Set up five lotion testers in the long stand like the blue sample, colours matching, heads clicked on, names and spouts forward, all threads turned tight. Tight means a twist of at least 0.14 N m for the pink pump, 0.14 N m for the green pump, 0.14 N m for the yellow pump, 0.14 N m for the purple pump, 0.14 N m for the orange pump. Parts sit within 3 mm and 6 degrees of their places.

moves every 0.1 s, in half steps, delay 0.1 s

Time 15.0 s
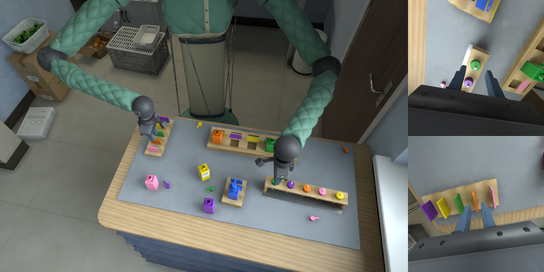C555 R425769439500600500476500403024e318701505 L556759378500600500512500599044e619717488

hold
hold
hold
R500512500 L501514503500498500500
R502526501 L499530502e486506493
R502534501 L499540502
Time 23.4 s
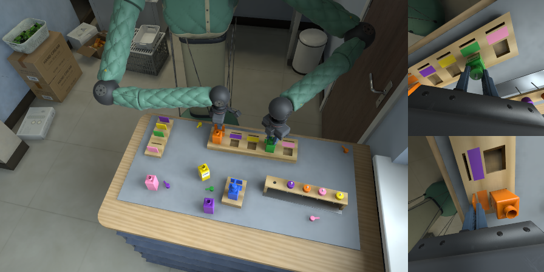C555 R502774453500600500477500403004e378723473 L558763425500600500552500414027e651693510

L499498502500616500500
L499498504498616499500
L499498504498614499500
L499498502501614498500
L499498502501614498500
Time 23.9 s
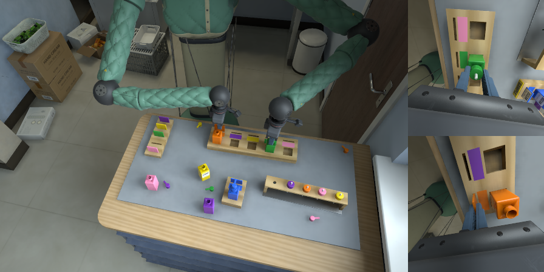C555 R502773453500600500477500403004e378723473 L558763425500600500451500413027e652688508

L499498502498616499500
L499498502500616500500e499484487
L499498502500616500500
L499498502498614499500
L499498502498598499500
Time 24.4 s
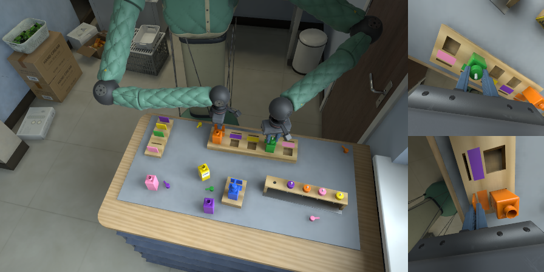C555 R502773453500600500477500403004e378723473 L559764425499600500400499501027e653684506

L499498502501580498500
L499498502501548498500
hold
hold
R499504502 L499498504498500499510
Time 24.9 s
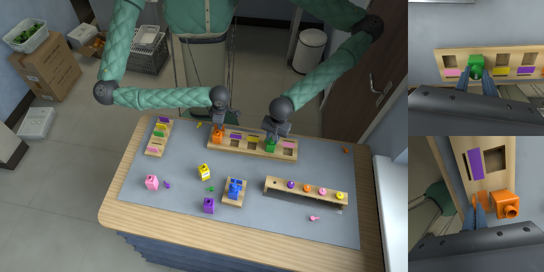C555 R502773453500600500477500403004e378723473 L559764425500600500412500547027e653682505

R499512502
R499516502
R497512503500500500512 L496496500501494498500
R497506503 L496494500500464500500e492504488
L497496501500428500500
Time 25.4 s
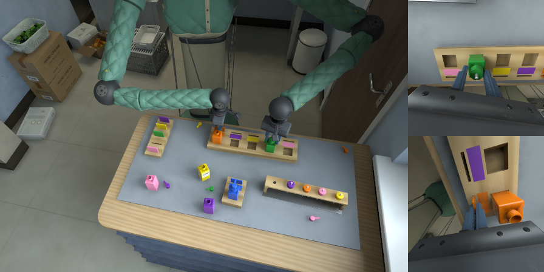C555 R502777453499600500477500403008e378724474 L559764425500600500410500543037e653682505

L499496504500404500500
R499494502 L499496504500394500500
R499480502 L499498504500390500500
R499458502 L497498501500388500500
R495426502 L497496501500386500500e491518496
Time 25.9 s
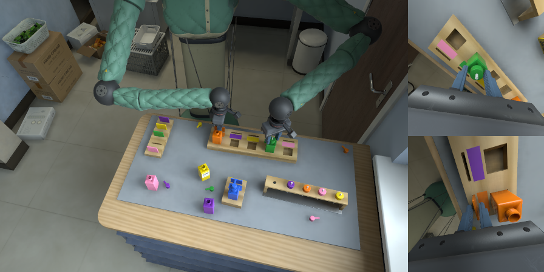C555 R502775453500600500477500403016e378724473 L559764425500600500411500455037e653685507

R490398505 L499496502500386500500
R476382508 L499496504500388500500
R462380511 L497498503500386500500
R436394517 L497496503500386500500
R414420523500500500508 L497496501501390498500e491518496
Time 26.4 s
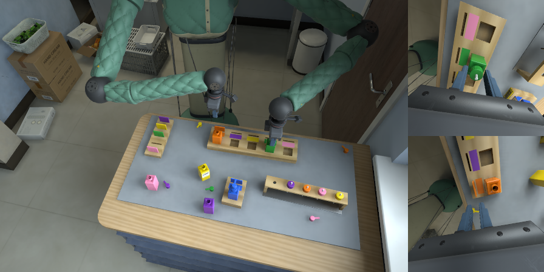C555 R498750454500600500477500403016e374714468 L559764425500600500484500401037e652690509

R391450528e396436516 L499496502501388498500
R375474530e379434534 L497496501500386500500
R373490531 L497498503500390500500
R372496533 L499498502500388500500
R374502534 L499498502500388500500
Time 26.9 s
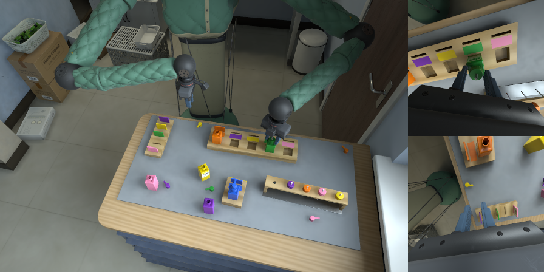C555 R466738461500600500477500403024e346700476 L558763425500600500583500444037e651694510

R377512531 L499498502500388500500
R390534527 L499498502500386500500e489524500
R414554523 L499498502500388500500
R442568517 L500498500500386500500
R469568508 L499498502500388500500
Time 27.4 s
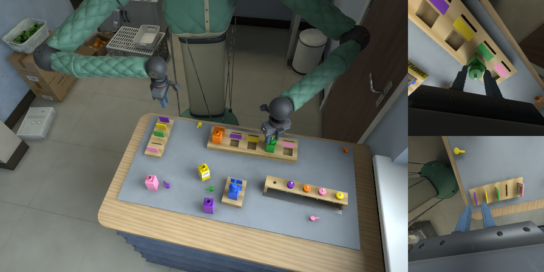C555 R438747468500600500477500403024e319695500 L559764425500600500590500543037e650700513

R488554504 L499498502500388500500
R497536503 L499498502500386500500e483530500
R499516502 L499496502500388500500
L499496502501392498500
L499498504501408498500
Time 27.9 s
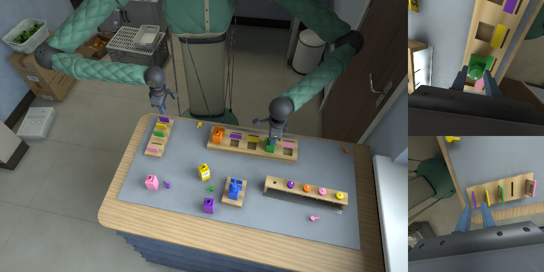C555 R436758469500600500477500403024e316698506 L559763425500600500509500600037e647707515

L499498504498428499486
L499496502498460499500
L499496502500486500500
hold
hold
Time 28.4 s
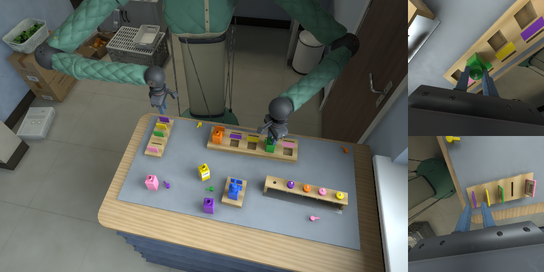C555 R436758469500600500477500403024e316698506 L559764425500600500465500594027e645712517

hold
L499498502500500500493
L499498502498500499504
L499498502498506499500e496496488
L499498502500540500500
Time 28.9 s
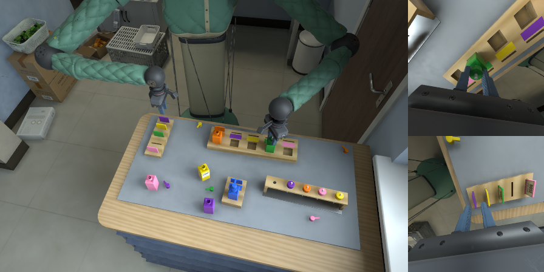C555 R436758469500600500477500403024e316698506 L559764425500600500466500594027e645712517

L499498502500578500500
L499498502500600500500
L499498502500608500500
L499498502500612500500e503474480
L499498502498616499500
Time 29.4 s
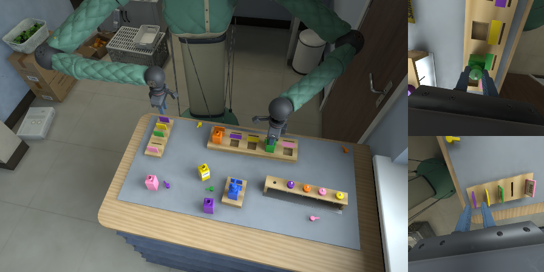C555 R436758469500600500477500403024e316698506 L559764425500600500543500590027e647706515

L499498502500616500500
L499498504500614500500
L499498504500614500500
L499498502500616500500e501478481
L499498502500614500500
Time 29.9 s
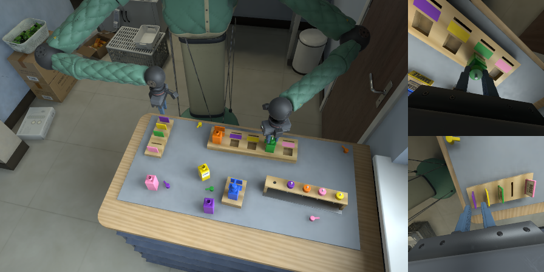C555 R436758469500600500477500403024e316698506 L558764425500600500600500507027e650699513

L499498502500614500500
L499498504500614500500
L499498504500616500500
L499498502500616500500e496482482
L499498502500616500500
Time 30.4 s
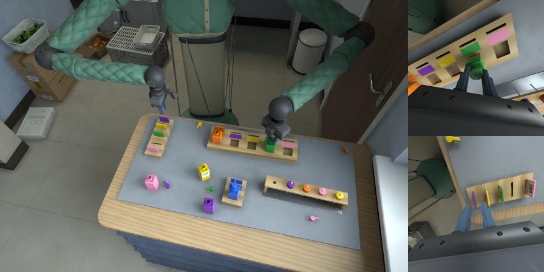C555 R436758469500600500477500403024e316698506 L558764425500600500555500416027e651693510

L499498502500616500500
L499498504500616500500
L499498502501616498500
L499498502500616500500
L499498502500616500500e496482482
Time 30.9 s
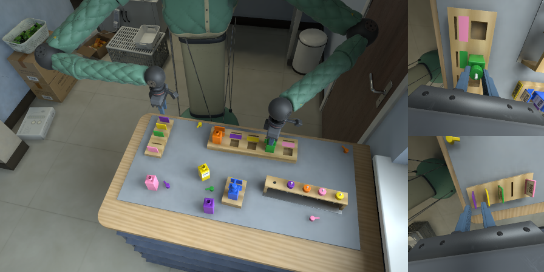C555 R436758469500600500477500403024e316698506 L558764425500600500454500411027e652689508

L501498503498616499500
L499498502500614500500
L499498502500616500500
L499498502498612499500
L499498502498598499500
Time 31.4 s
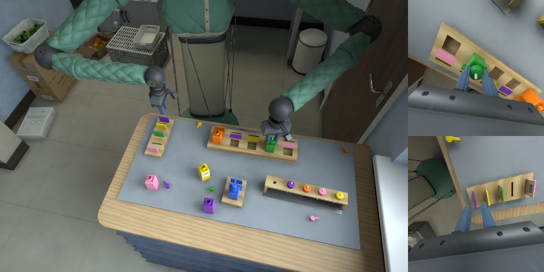C555 R436758469500600500477500403024e316698506 L558764425500600500400500497027e652684506

L499498502500582500500
L499498502500548500500
hold
hold
hold
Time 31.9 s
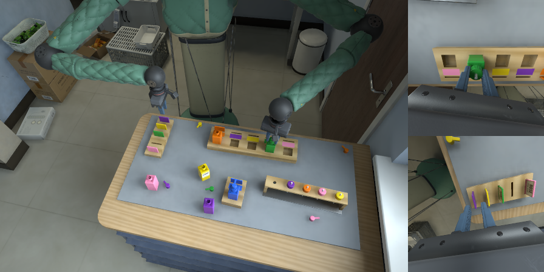C555 R436758469500600500477500403024e316698506 L559764425499600500410500544027e653682506

hold
hold
R501498503
hold
hold
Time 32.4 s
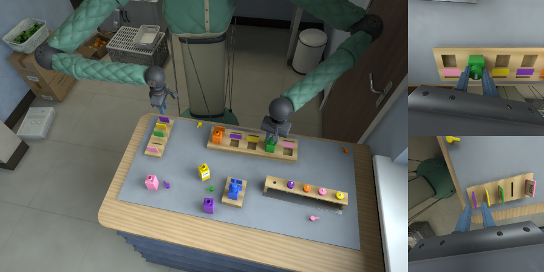C555 R436758469500600500477500403024e316698506 L559764425499600500410500544027e653682506

hold
hold
hold
hold
L499496502501502498510
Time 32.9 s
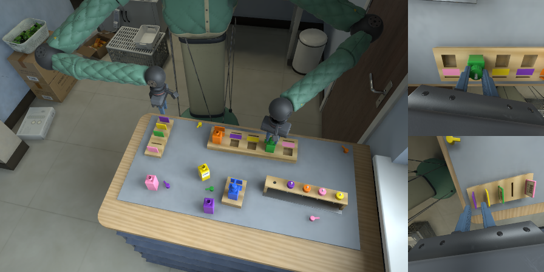C555 R436758469500600500477500403024e316698506 L559764425499600500410500544027e653682506

hold
hold
hold
L497496503498496499500
L497498503498470499500e495502492
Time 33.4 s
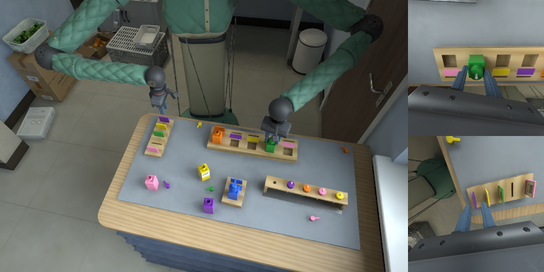C555 R436758469500600500477500403024e316698506 L559764425500600500410500545037e653682505

L499498502500436500500
L499496502500408500500
L499496504500396500500
L499498504500390500500
L499498502500388500500
